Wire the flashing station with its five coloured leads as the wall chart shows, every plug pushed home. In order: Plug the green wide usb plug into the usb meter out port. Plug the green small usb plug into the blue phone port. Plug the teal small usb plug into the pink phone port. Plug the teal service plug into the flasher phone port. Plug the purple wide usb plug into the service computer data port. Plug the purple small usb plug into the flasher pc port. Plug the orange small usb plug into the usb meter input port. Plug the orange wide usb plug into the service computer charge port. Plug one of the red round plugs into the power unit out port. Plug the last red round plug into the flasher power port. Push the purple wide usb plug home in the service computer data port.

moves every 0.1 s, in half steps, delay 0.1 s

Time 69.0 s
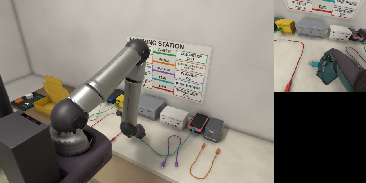C528 R490690476467589532574503567000t518538606i519554608m507545563r490542557l478541552e499559445

R539494500512528510500
R548492501516534511500
R551492502518538509500
R553492504518540509500
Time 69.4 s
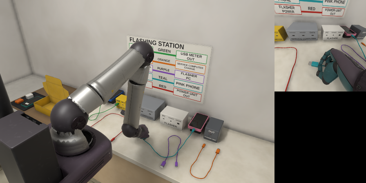C528 R497689477469584544584503554000t518538606i519554608m507545563r490542557l478541552e503560442

R555492503517542507500
R555492503513542504500
R557492503508544500500e502504501
R559492504504544499500e492498508
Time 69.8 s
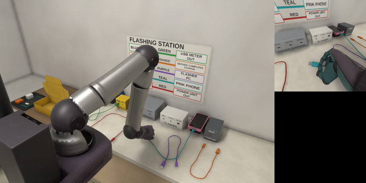C528 R507688478478579558595502532000t518538606i519554608m507545563r490542557l478541552e508563439

R561492506502544499500
R561492506502546499500t501505497i501495497r500501499
R561492506502546499500t501506497i501494497
R561492504502546499500t500504498i500496498
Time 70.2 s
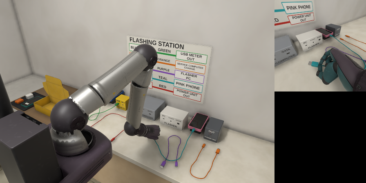C528 R518687480495578563600501506000t518538606i519554608m507545563r490542557l478541552e507562440

R561492504501546498500
R561492504501546498500
R559494506501546498500t501505498i501496498
R559494506498546499500t501504498
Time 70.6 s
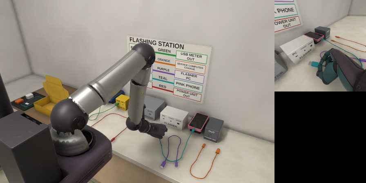C528 R529686481513577562598501480000t517538606i519554608m507545563r490542556l478541551e505562441

R559496506496544501500
R559498506493544502500t501505498
R557502505489542503500t501506497i501495497
R554506507488540507500t500505498i500496498
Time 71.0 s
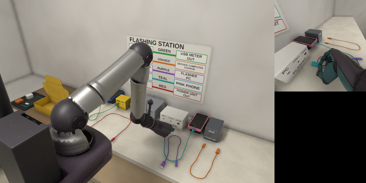C528 R539686482526578557591500458000t518538606i519554608m507545563r490542556l478541551e502562444

R549506511488534507500t501506497i501495497
R541508516490526508500t501505498i501496498m500501499
R534506520492518506500t501504498i501496498
R524506519
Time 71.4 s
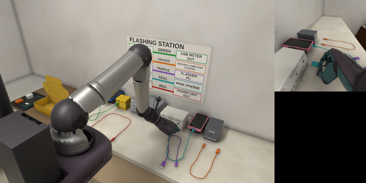C528 R548687484534583544579500439000t518539606i519554608m507545563r490542556l478541551e501564445

R516504517m500500501
hold
hold
hold
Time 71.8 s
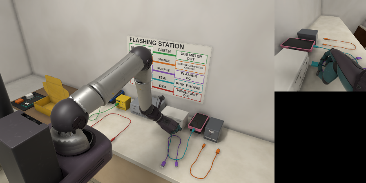C528 R551688487534584541577500437000t518539606i519554608m507545563r490542556l478541551e502566446

hold
R503498505
R506498510
R506498510
R504498507
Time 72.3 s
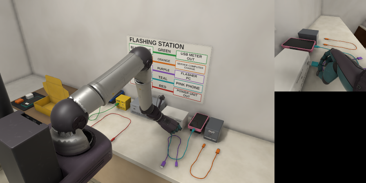C528 R552688488534584542577500437000t518539606i519554608m507545564r490542556l478541551e502567446

R503498505
R503496503
R503496503
R503496505
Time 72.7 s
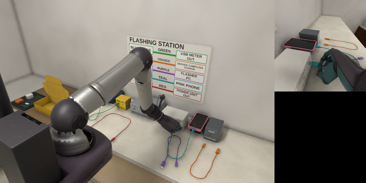C528 R552688489534584541577500437000t518538606i519554608m507545564r490542556l478541551e502567446

hold
hold
Rt501505497i501495497
Rt501506497i501494497
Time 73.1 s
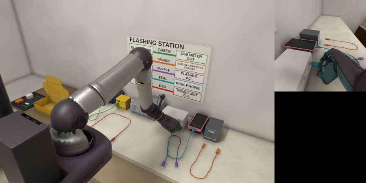C528 R552688490534584542577500437000t517539606i519554608m507545564r490542556l478541551e502567446

Rt501507496i501493496m500500499
Rt501508496
R502500501t501510495i501491495
R503500503
R505500505
R507500506t502509495
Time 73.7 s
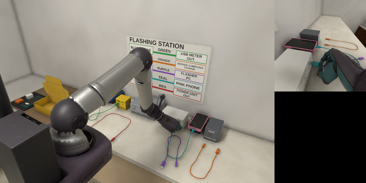C528 R552688490534584542577500437000t517539606i519554608m507545563r490542556l478541551e502567446

R507500506
R506500508
R508498508
R508498510
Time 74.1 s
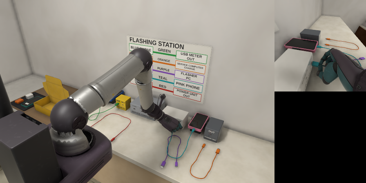C528 R553688491534584541577500437000t517539606i519554607m507545563r490542556l478541551e502568446

R509498513
R509498513
R508498510
hold
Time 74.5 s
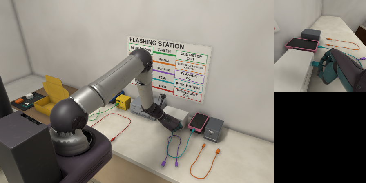C528 R554688492534584541577500436000t517539606i519554607m507545563r490542556l478541551e502569447

hold
hold
R503498505
R502498501
R501498498
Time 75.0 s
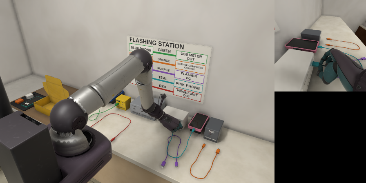C528 R554688492534584542577500437000t517539606i519554607m507545563r490542556l478541551e503569447

R499498496
Rt502505497i501495497m500499503r500500502l500500501
Rt501499499i500502499m500498507r500499504l501498503
R499498498t501494501i499506500m500499506r500499506l501498507
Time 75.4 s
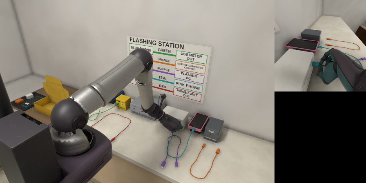C528 R554688492534584542578500437000t517539606i519554608m507545564r490542557l478541552e503569446

Rt501493501i499507500m500500504r500499504
Ri499506501m500500502
Rt501495501i500502501m500500502r500500502l500500502
Rm499500502
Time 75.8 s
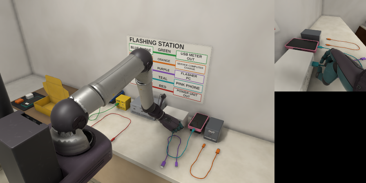C528 R554688492534584542577500437005t518533606i518562608m507544570r490541562l479539558e503568446

Rt499500500i500499500m499500504r500500502
Rt500501500r500500502
Rt500502500
Rr500499501
Rr500499501
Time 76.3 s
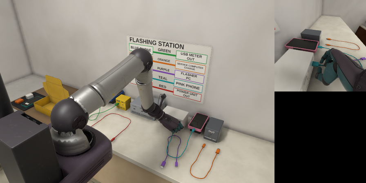C528 R554688492534584542577500437006t517532607i518561608m506543573r490541565l479539559e502568446

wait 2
R497490495501500498500
R494482490502500499500
R490470483505498497500
R488462476505492495500t500502500i500499500
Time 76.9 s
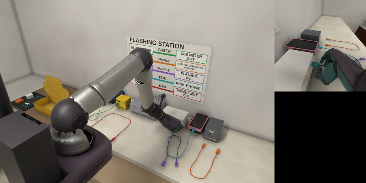C528 R553687491535584542577500437004t518533607i518561608m506543574r490540566l479539559e502567446

R488464470508482494500t500502499i500497499
R488470468508472494500t500503500
R489480464508464494500t500502498i501496498r500500499
R487486463507458496500t500501500i500499500r500500501
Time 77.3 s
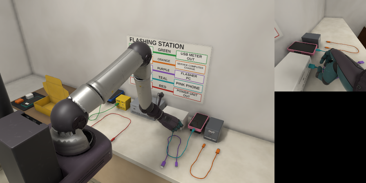C528 R552681487533581548583499444002t518535606i518560608m506543574r490540566l479539559e501560444

R487490463509454498500t500501499i500497499r500500499
R487492463509454498500t500500501i500500501r500500501
R489494466506452500500t500501499i500497499r500500499
R488498468504452501500t500498501i500501501r500500501
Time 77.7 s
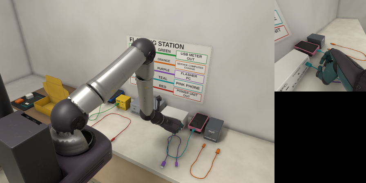C528 R550679483523579557593499463000t518536606i518558607m506543574r490540566l479539559e506556437

R490500470500452500500t500499500
R491500473498452501500t500499501
R492500475498452501500
R493500473496452501500
